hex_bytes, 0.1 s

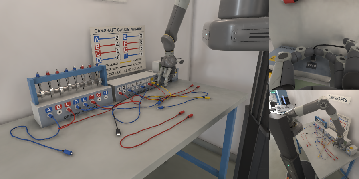R 235 353 1224, 7 99 12, -70 14 -70, 0, tips 0 -12 159, 30 94 176, 0 8 161, -30 96 176. Base. Camera 1255, -1 33 95, 100 4 0

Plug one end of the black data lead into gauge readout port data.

8248027FF800800800FFF800800800800800800800800800800800800800800800
